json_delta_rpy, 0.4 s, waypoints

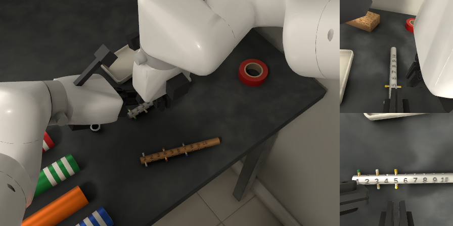R 688 -93 58, 6 2 -100, 13 -99 -2, 6. L 717 -37 63, 4 -85 -53, -97 -15 17, 0. Camera 307 73 687, 47 -22 -86, -45 -89 -1

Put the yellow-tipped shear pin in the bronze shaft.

{"right": {"position": {"x": 7.9, "y": 1.2, "z": -14.0}, "rotation": {"roll": -0.7, "pitch": -0.4, "yaw": 1.2}, "grip": 0.09}, "left": {"position": {"x": 3.4, "y": -0.4, "z": -6.6}, "rotation": {"roll": -0.5, "pitch": 0.2, "yaw": 1.0}}}
